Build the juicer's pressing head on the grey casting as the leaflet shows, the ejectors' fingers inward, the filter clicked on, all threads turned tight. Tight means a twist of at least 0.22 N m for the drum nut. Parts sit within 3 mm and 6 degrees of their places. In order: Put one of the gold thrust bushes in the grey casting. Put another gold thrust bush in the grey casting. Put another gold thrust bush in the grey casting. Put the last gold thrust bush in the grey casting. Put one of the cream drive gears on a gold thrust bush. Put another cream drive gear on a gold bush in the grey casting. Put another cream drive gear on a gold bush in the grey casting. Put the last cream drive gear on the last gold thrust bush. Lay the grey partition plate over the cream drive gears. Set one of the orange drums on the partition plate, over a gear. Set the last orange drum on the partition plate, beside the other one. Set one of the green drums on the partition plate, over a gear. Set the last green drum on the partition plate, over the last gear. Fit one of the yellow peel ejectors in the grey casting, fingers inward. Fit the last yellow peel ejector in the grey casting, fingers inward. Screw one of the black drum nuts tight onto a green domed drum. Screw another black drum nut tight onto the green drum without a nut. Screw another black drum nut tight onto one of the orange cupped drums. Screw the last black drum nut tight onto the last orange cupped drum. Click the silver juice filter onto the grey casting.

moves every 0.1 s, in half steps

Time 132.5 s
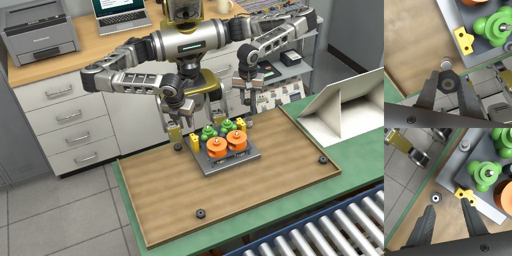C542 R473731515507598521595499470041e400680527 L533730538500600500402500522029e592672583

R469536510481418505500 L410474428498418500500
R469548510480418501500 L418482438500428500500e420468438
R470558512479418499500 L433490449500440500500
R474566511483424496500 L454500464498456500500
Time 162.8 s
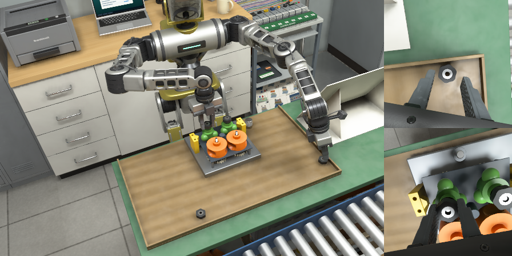C542 R495736516500600500593500536029e423680522 L597754489524597501503500400041e573692560

hold
hold
R500502500500546500500
R500502500500594500500
R500502500500612500500e501484504
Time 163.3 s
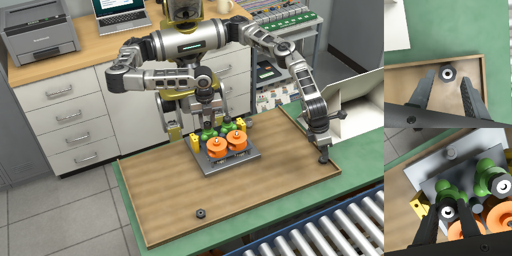C542 R495736516500600500600500503029e423679522 L597754489524597501503500400041e573692560

R500502500500612500500
R500502500500610500500
R500502500500610500500
R498502500500612500500e499484504
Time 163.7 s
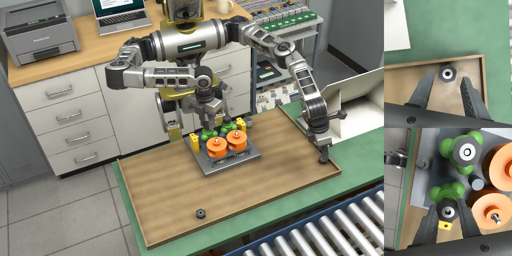C542 R495736516500600500570500428029e423676523 L597754489524597501503500400041e573692560

R498502500500612500500
R498502500500612500500
R498502500500612500500e503482505
R498502500500612500500
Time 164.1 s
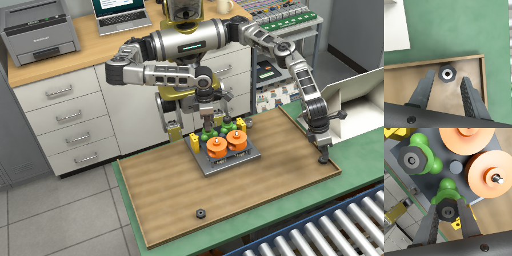C542 R495736516500600500493500400029e424672524 L597754489524597501503500400041e573692560

R498502500500612500500
R498502500500612500500
R498502500500610500500e504476509 L500500500
R499502502500610500500
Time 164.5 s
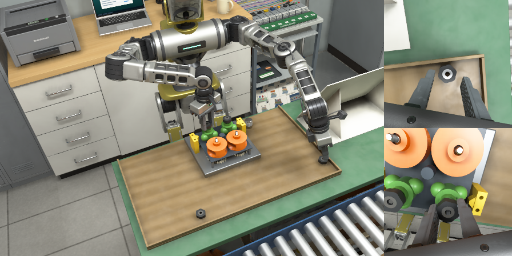C542 R495736516500600500421500438029e424668525 L597754489524597501503500400041e573692560

R499502502500612500500
R499502502500612500500
R499502502500612500500
R499502502500612500500
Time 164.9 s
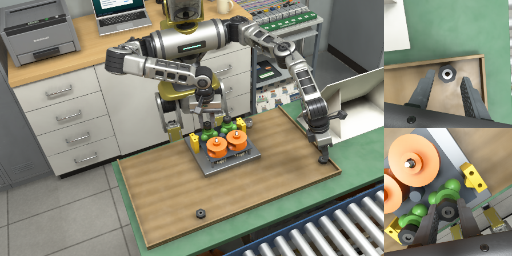C542 R495736516500600500401500517029e426664527 L597754489524597501503500400041e573692560

R499502502500612500500e512472514
R500502502500610500500
R500502502500608500500
R500502502500594500500
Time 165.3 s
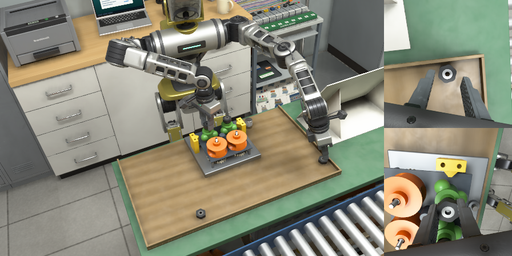C542 R495736516500600500446500584029e428658530 L597754489524597501503500400041e573692560

R500502500500572500500
R500502500500540500500
R500502500500514500511
hold
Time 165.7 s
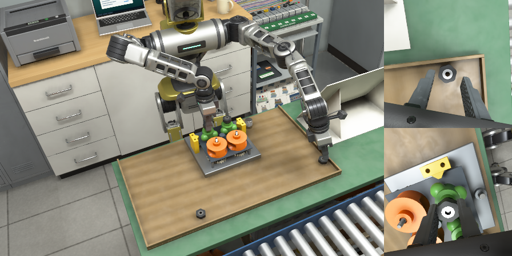C542 R495736516500600500478500597037e429656531 L597754489524597501503500400041e573692560

R500502500
hold
hold
hold
R500500500500454500500
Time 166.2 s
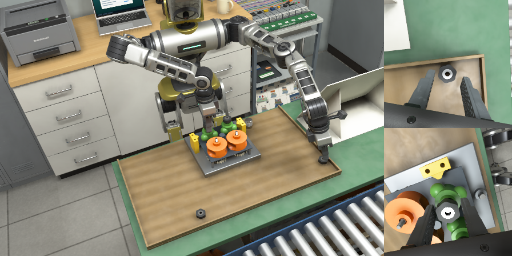C542 R495736516500600500474500596040e429656531 L597754489524597501503500400041e573692560

R500500500500406500500
R500500500500390500500
R500500500500390500500
R500500500500388500500
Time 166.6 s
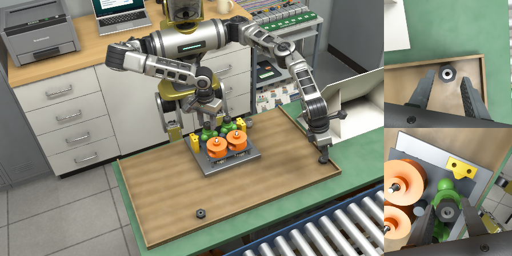C542 R495736516500600500411500546040e426662528 L597754489524597501503500400041e573692560

R500500500500388500500e494518491
R500500500500388500500
R500500502500388500500
R500500500500390500500
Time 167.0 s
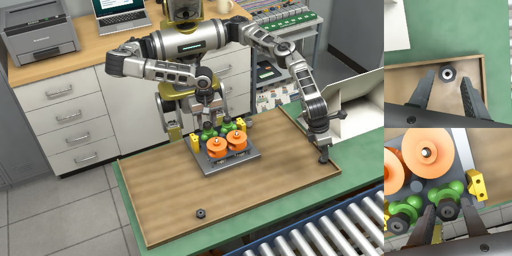C542 R495736517500600500406500465040e425666526 L597754489524597501503500400041e573692560

R500500500500390500500
R500500500500388500500
R500500500500388500500e497514495
R500500500500390500500
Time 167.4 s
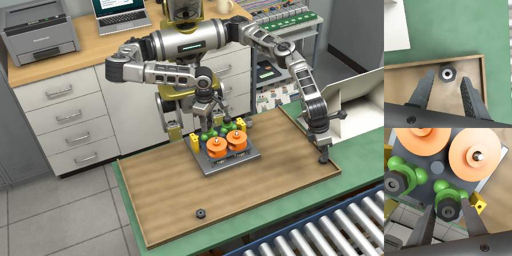C542 R495736516500600500463500407040e424671524 L597754489524597501503500400041e573692560

R500498500500390500500
R500500500500388500500
R500500498500388500500
R500500500502388500500
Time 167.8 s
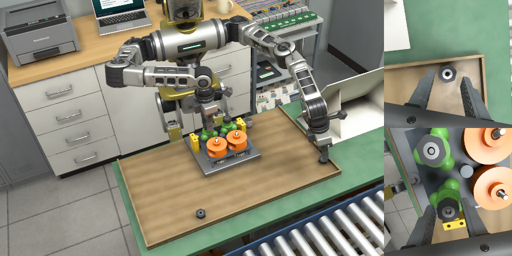C542 R495736516500600500544500410040e423675523 L597754489524597501503500400041e573692560

R500500500500390500500e500510498
R500500500500390500500
R500500500500388500500
R500500500500388500500
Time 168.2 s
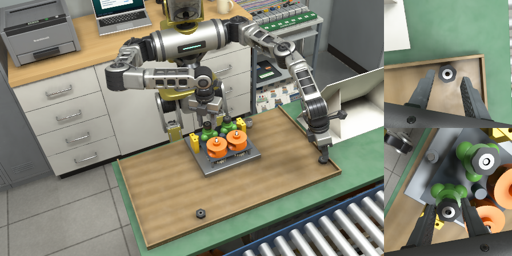C542 R495736516500600500596500472040e423678523 L597754489524597501503500400041e573692560

R500500500500388500500
R500500500500388500500e501508498
R500500500500392500500
R500500500500412500500
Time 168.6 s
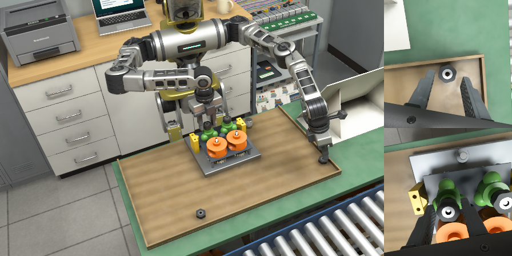C542 R495736516500600500586500550040e423680522 L597754489524597501503500400041e573692560

R500502500500434500500
R500500500500464500500
hold
hold
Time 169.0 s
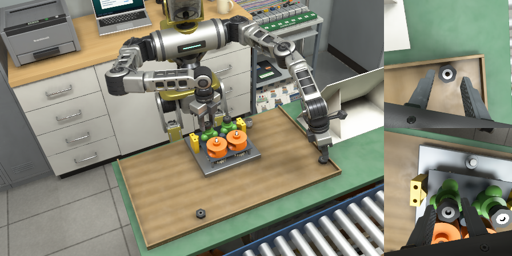C542 R495736516500600500573500568040e423681522 L597754489524597501503500400041e573692560

R500500500500500500478
hold
hold
hold
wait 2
